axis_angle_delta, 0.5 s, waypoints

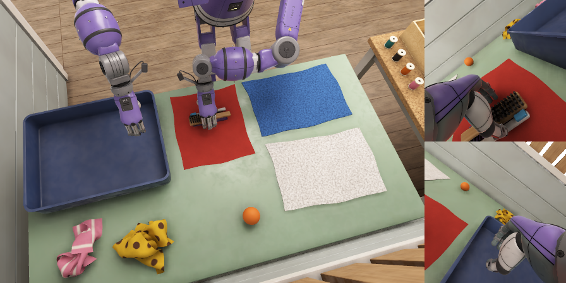R 458 -447 163, 0 0 -100, 100 1 0, 29, tips 15 24 124, 21 69 125, 4 69 125, -13 70 122. L 421 -216 28, 0 0 -100, -100 3 0, 59, tips 15 -10 125, 22 -83 126, 4 -83 126, -13 -82 122. Base. Camera 915 -310 1040, -36 9 -93, 23 97 1

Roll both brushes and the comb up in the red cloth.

right gripper: 2.9; thumb: 0.0 0.0 0.0; index: 0.0 0.0 0.0; middle: 0.0 0.1 0.0; ring: 0.0 0.0 0.0
left position: 0.0 0.0 1.4; gripper: 6.1; thumb: 0.0 0.0 0.0; index: 0.0 -0.1 0.0; middle: 0.0 -0.2 0.0; ring: 0.0 -0.3 -0.1
base: 0.0 0.0 0.0
